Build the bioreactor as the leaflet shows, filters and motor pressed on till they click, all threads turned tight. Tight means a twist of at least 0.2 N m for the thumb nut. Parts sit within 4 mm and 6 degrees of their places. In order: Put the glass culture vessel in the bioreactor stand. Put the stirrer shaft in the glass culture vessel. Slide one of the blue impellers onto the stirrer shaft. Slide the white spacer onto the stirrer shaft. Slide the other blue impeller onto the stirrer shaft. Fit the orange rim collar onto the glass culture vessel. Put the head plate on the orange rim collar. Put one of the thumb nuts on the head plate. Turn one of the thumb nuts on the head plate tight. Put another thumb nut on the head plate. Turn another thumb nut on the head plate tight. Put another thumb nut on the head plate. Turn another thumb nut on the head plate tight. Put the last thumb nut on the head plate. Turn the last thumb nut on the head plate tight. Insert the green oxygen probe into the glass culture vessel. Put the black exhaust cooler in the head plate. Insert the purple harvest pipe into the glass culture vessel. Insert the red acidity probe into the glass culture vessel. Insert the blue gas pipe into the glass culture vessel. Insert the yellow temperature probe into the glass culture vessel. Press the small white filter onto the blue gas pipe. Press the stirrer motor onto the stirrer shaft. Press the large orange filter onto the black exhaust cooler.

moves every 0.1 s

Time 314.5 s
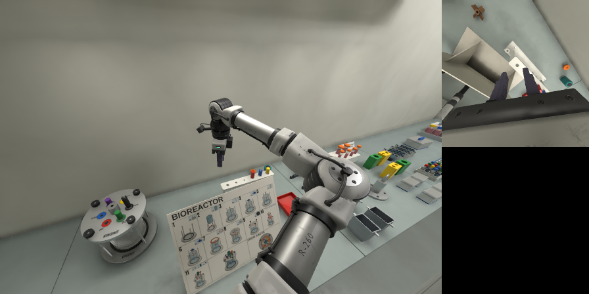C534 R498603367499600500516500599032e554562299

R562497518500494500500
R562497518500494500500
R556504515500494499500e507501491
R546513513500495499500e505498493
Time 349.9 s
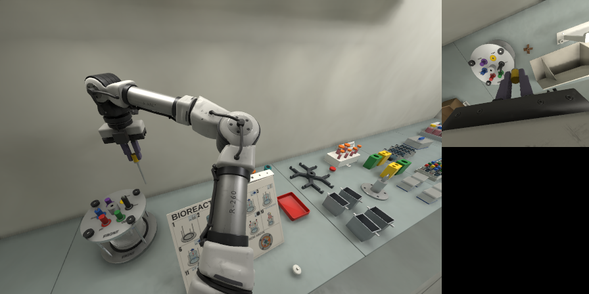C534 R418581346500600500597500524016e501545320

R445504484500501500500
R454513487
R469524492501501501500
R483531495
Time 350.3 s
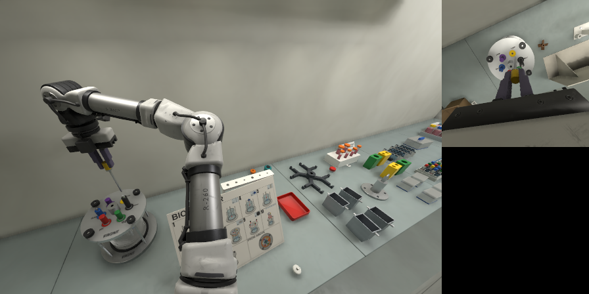C534 R398587341500600500597500523016e484546322

R494527498
R499518500
R501509500
R500504500
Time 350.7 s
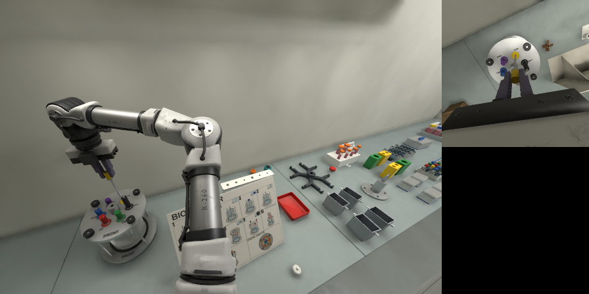C534 R396595340500600500597500523016e483550323

R500502500
hold
hold
hold
R500503500
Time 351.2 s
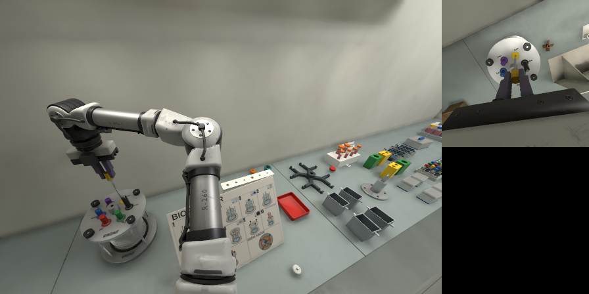C534 R396596340500600500597500523016e484550324

R500507500
R500510500
R500510500501500501500
R500511500
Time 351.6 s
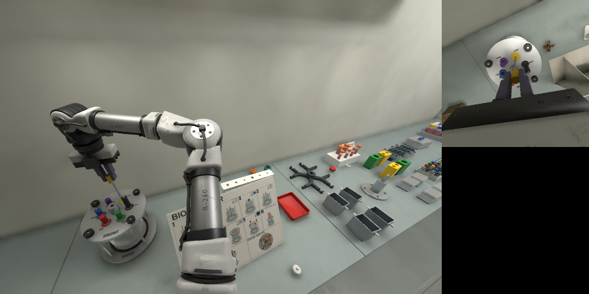C534 R396600340499600501597500522016e484551324

R501514500
R500523499
R500532499
R500539499
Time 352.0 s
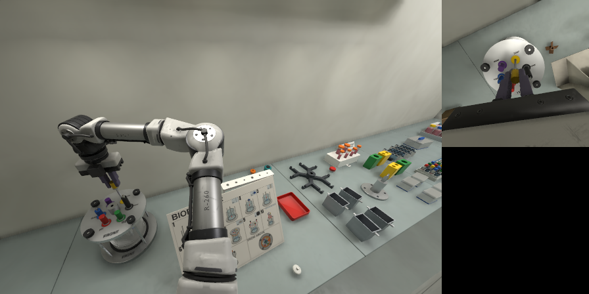C534 R396609340499600501597500522016e485555326

R500541499
R500536499
R500529498
R500519498
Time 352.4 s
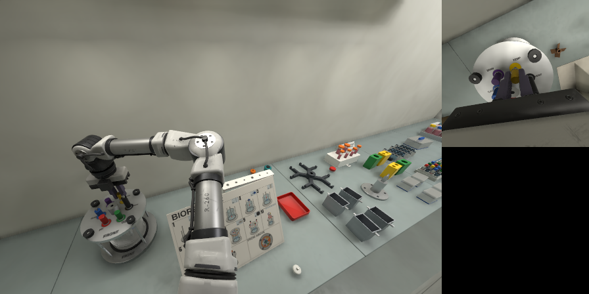C534 R396625341499600502597501522016e486562328

R500512498498499500500
hold
R500502498
hold
hold
R500500500500500500500
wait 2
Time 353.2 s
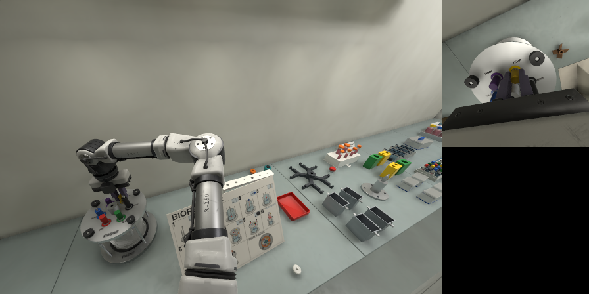C534 R396627341499600501597501523016e486563328

hold
hold
hold
hold
hold
R500500500500500500511
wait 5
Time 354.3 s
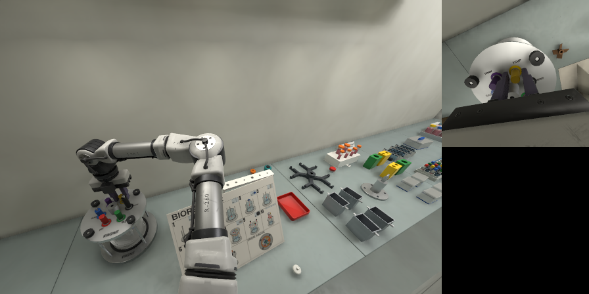C534 R396627341499600501597501523027e486563328

hold
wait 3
R500498500
R500498500499500499500
hold
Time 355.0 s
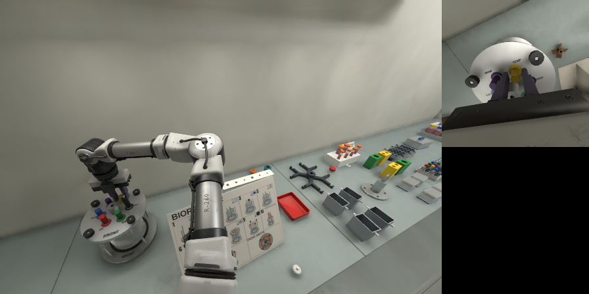C534 R396627341499600501597500523027e485563328

R500500500
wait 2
R500498499
R499494498
R499485498
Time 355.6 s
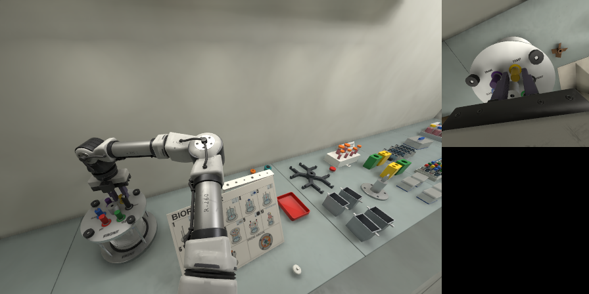C534 R396626340500600501597500523027e485563328

R500473499
R500466501
R500464501
R500471500
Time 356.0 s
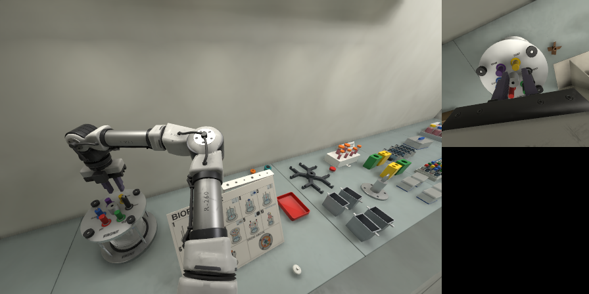C534 R396612340499600501597500523027e485557326

R500480500
R500490500
hold
hold
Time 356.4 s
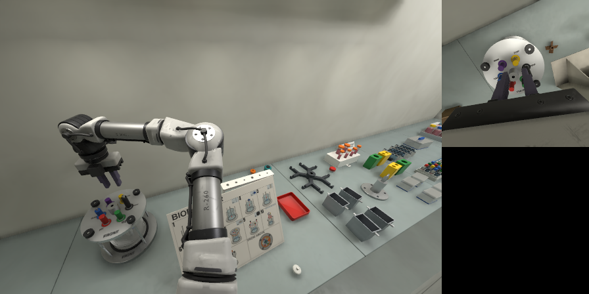C534 R396607340499600500597500523027e485554325

R500500500
hold
hold
R500501501
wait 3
B497498500
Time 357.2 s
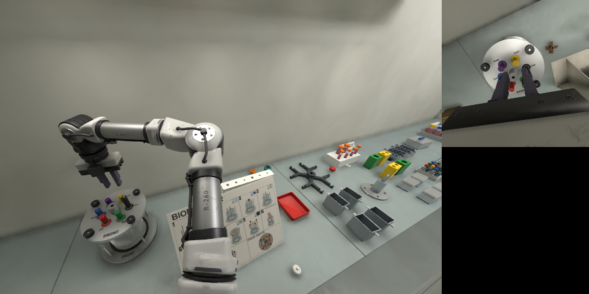C534 R396607340499600500597500523027e485554325

B489492500
R501499499 B477484500
B466476500
B458470500
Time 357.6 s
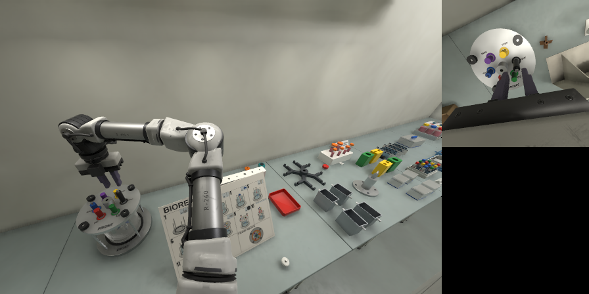C534 R396607340500600500597500523027e483554327

B452466500
B450465500
B450465499
B453467499
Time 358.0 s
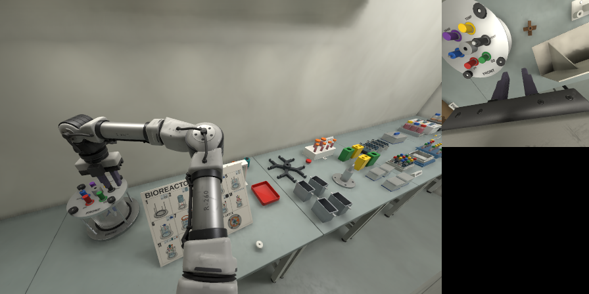C534 R396607340499600501597500523027e482554327

B459471500
B467477500
B477484500
B488492500
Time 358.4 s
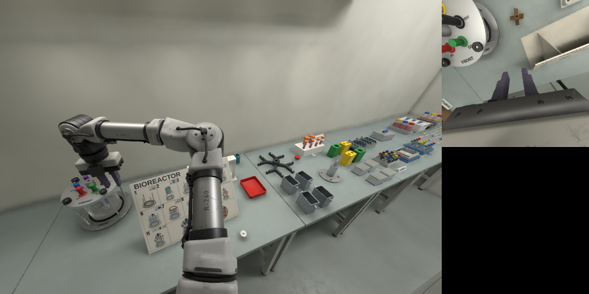C534 R396607340499600501597501523027e484554326

hold
hold
hold
hold
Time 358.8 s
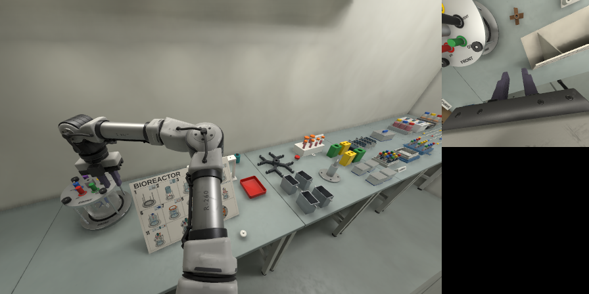C534 R396607340499600500597500523027e485554325

hold
hold
R501500500500500500517
R506496499
R514493499
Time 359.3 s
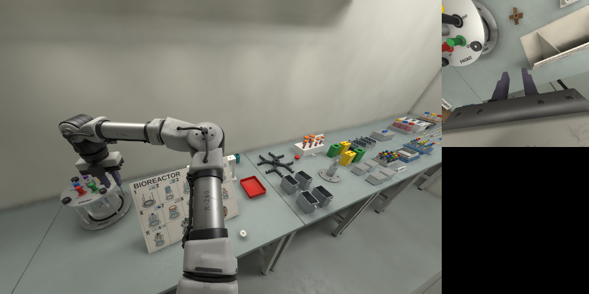C534 R397606340499600500597500523027e486554325

R529495498500499500500
R543498496500498500500
R552501495
R554504495499498500500
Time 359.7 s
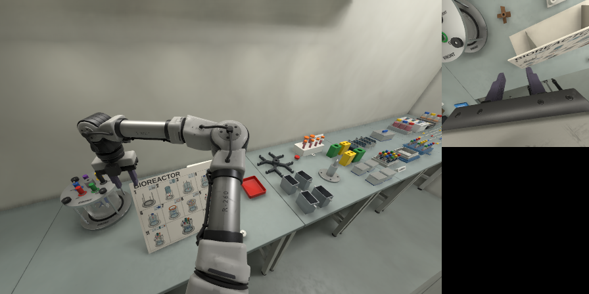C534 R414605338499600501597500525044e503552323

R551511495
R549517495
R552521495500498499500
R556524494
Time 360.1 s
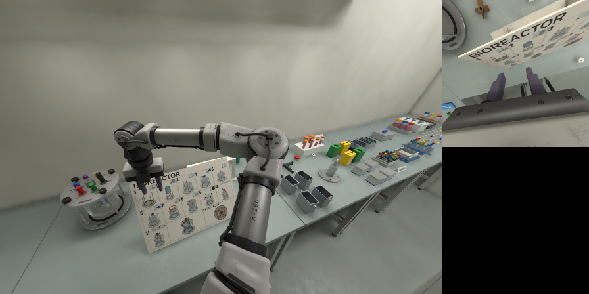C534 R436612336500600501596500527044e524555318

R558525494499498500500e553518477
R558524494499498500500e552520473
R558524494500498500500
R557525494500498500500
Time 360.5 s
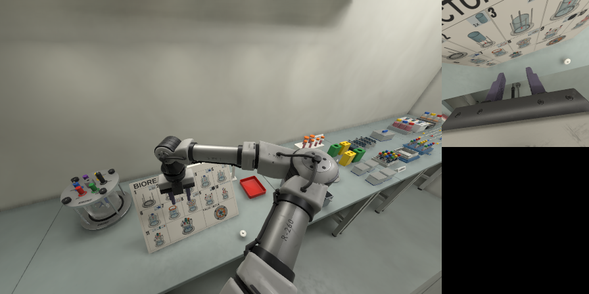C534 R461623334499600501595500530044e547562306

R557525494
R558525495500498499500
R557524495500498499500
R557524494499498500500
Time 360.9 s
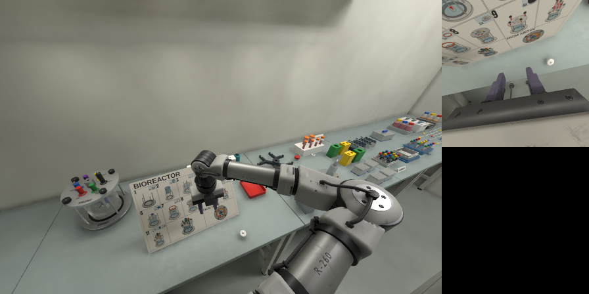C534 R486634331500600501595500533044e564569287

R557525495499498500500
R557525495500498499500
R553525495500498499500e518516457
R547526496
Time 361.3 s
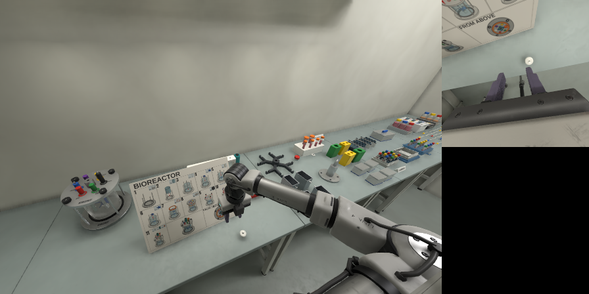C534 R511645329500600500593500535044e575576267

R532530497500499500500
R517532498
R506526500
R501517500
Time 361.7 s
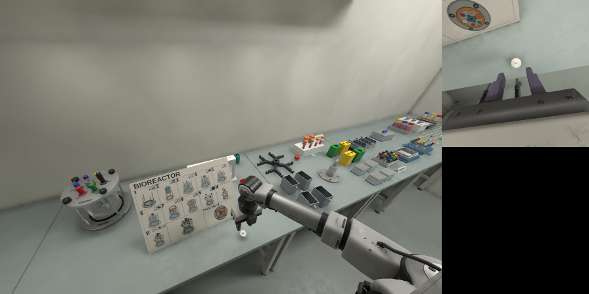C534 R520658328500600499593500536044e577583260

R499509500
R499504500
hold
R500501500
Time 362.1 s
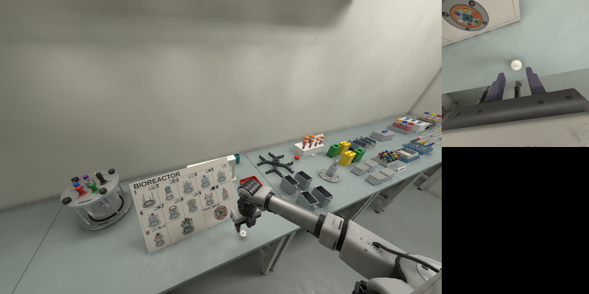C534 R520660328500600500593500536044e577584261

hold
hold
hold
R501503500
R501508500
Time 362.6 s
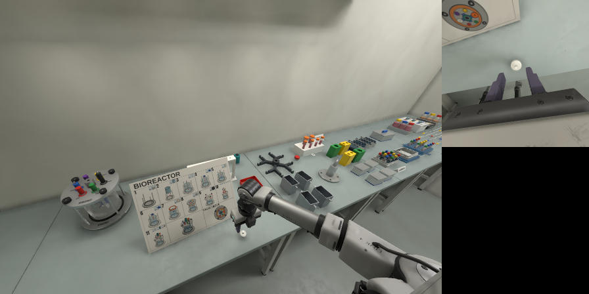C534 R520661328500600500593500536044e577584261

R501516501
R501521501
R501523500
R501521500
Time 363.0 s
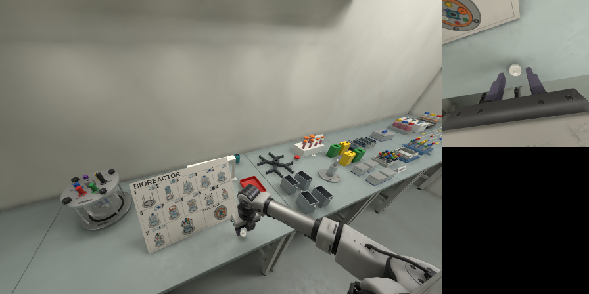C534 R521669328500600499593500536044e577588262

R500517500
R499511500
R500505500
hold
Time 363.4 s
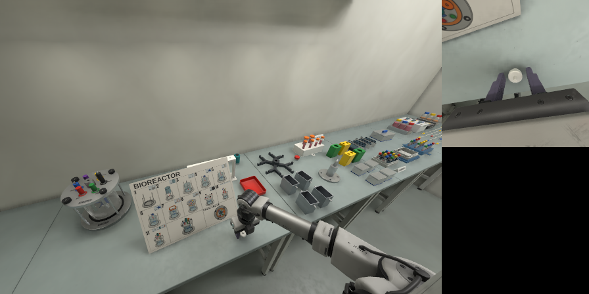C534 R521674328500600500593500536044e576591263

hold
R500500500500500500460
R500500500500500500460
R500500500500500500460
hold
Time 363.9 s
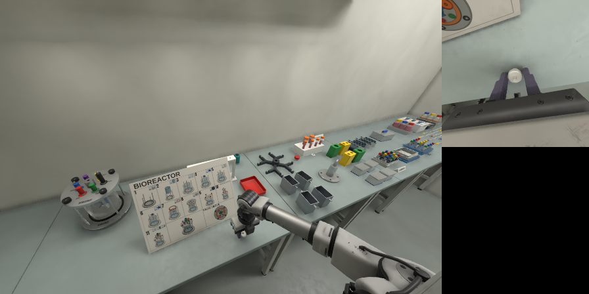C534 R521674328500600500593500536028e576591262

R500500500500500500467
hold
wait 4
R500493500
R499484500
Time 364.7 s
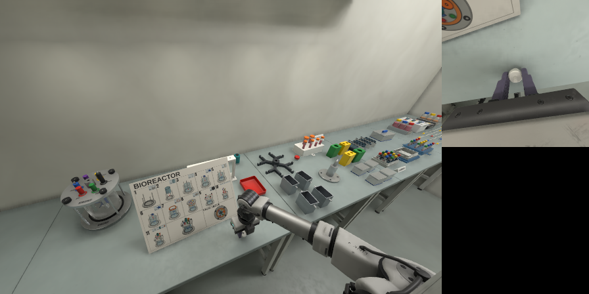C534 R521673328500600500593500536026e576590262

R494472500500499500500e501488499
R487465500500498500500
R472467499500495500500
R456474499500493500500
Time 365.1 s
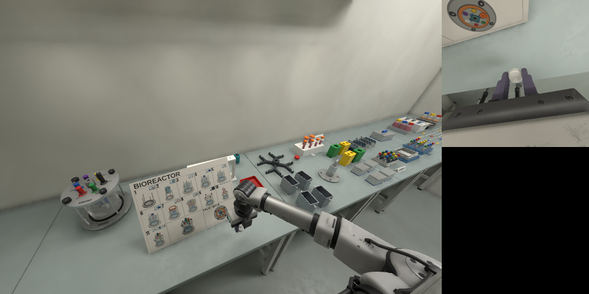C534 R514660328500600500592500540026e576584265

R446479499500491500500
R442479498500491500500
R441479497500490500500
R440479497500490500500
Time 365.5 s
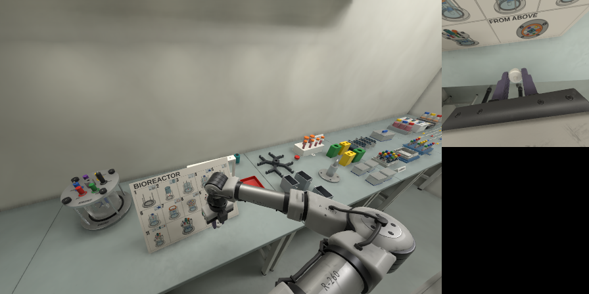C534 R490651328501600500585499552026e567580285

R440480497500491500500
R440480497500491500500e461494549
R440479496499490501500e456494546
R440479496499490501500e452494543
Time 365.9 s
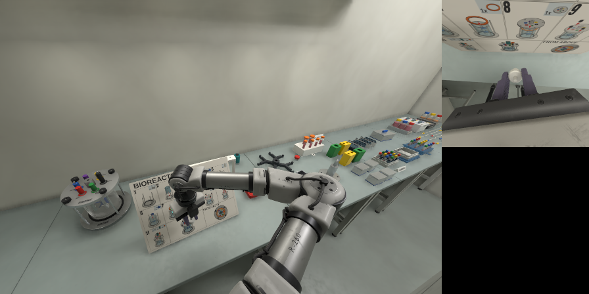C534 R463641326501600500577500564026e550576306

R441479496500490500500
R441480495500490500500
R440480494500490500500
R441480494500491500500
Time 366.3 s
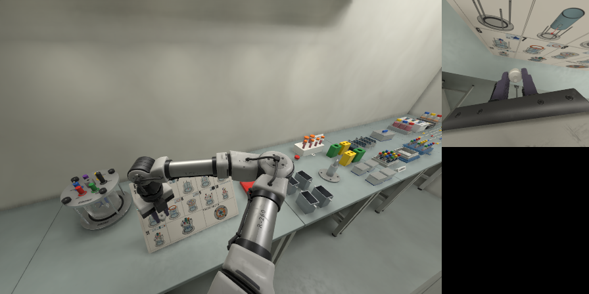C534 R437632324501600499567500574026e527572322

R442480494501491501500
R444482494500491501500
R443484493500491500500
R442486493500491500500
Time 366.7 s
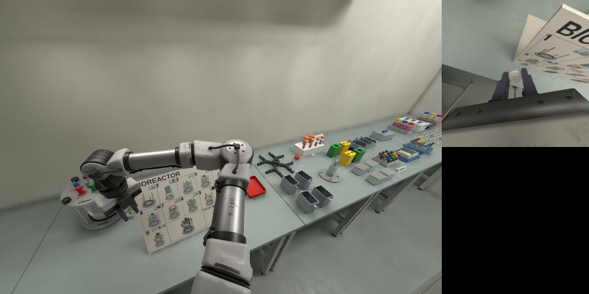C534 R412624321501600500556500583026e501568328

R440487492501490500500
R439487491501490501500
R438487490500490501500
R438488490500490500500e440502490
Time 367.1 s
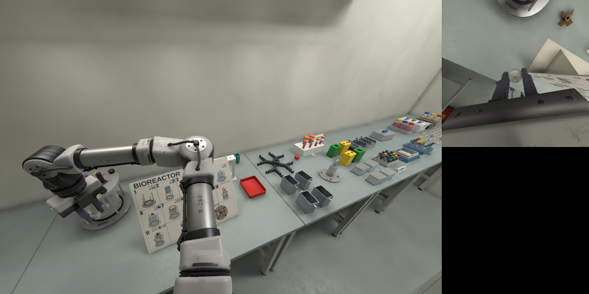C534 R386618317501600500543500590026e475565328

R438488490501490500500
R439488490501490500500
R439487490500490501500
R439487490500490501500
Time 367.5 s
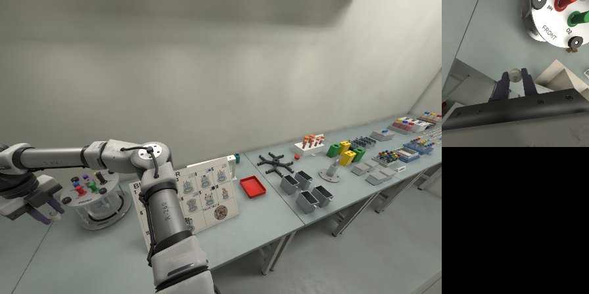C534 R359613312501600499529500596026e448565319

R444488490501491501500
R451490491501492500500
R465493494501494500500
R479496497501496501500
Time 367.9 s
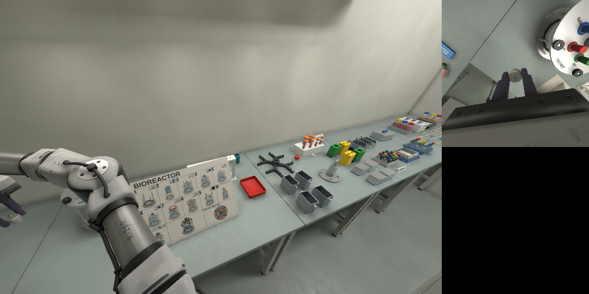C534 R339608308501600499517500598026e426565303

R491498500
hold
hold
hold
hold
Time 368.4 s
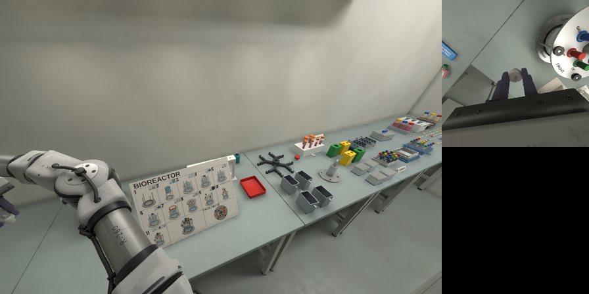C534 R336607308500600500516500599026e425565301

R500500501
R499501501
R499501501
hold
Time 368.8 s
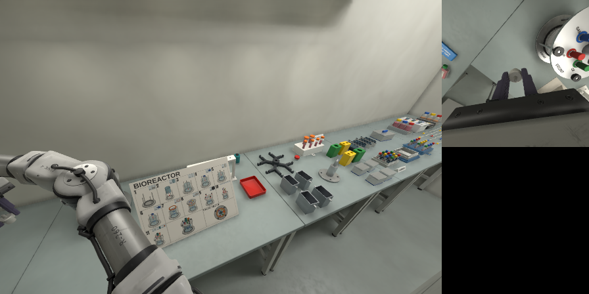C534 R336608308500600500516500599026e424565301

hold
hold
B504499500
B513495500
B525490500
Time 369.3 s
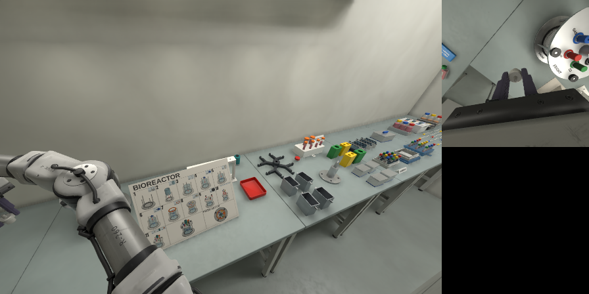C534 R336608308500600500516500599026e424565300

B537484500
B548480500
B554478500
B556477500
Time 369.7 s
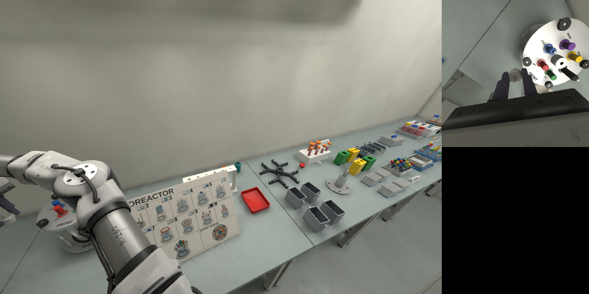C534 R336608308500600500516500599026e424565297

B554477500
B550479501
B542483501
B531488500
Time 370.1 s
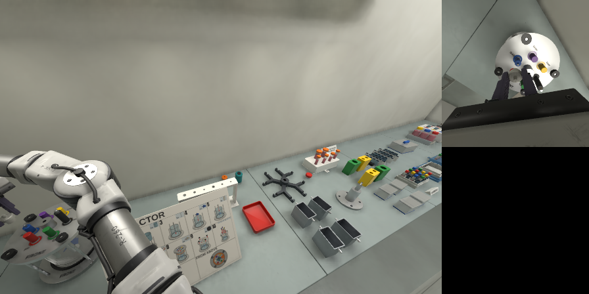C534 R336608308500600500516500599026e424565298

B517493500
hold
hold
hold
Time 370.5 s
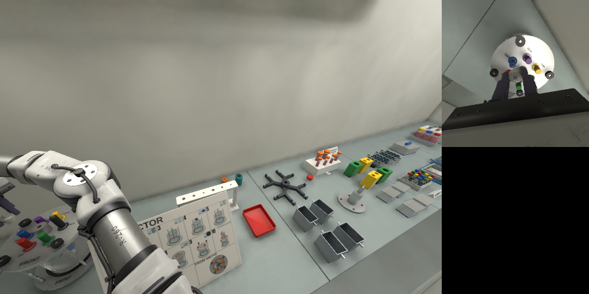C534 R336608308500600500516500599026e424565301

hold
hold
hold
hold
